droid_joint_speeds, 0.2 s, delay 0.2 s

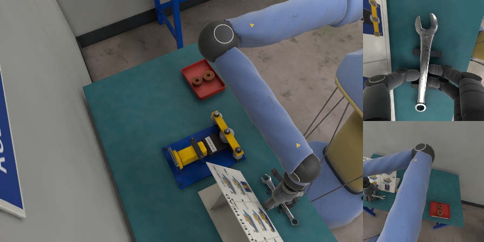R joints 96 2 -114 113 -65 -3 13, 534 149 4, 0 0 -100, -100 -9 0, 16, tips 0 -20 159, 15 19 161, -15 18 161. Torso joints 750. Base. Camera 909 352 1182, -11 -50 -86, -93 35 -8

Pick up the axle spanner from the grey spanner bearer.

[0.00, 0.00, 0.00, 0.00, 0.00, 0.00, 0.00, 1.00, 0.000, 0.007, -0.004, 0.000, -0.006, -0.001, 0.000, -0.007, -0.003, 0.000, 0.000, 0.000, 0.00]
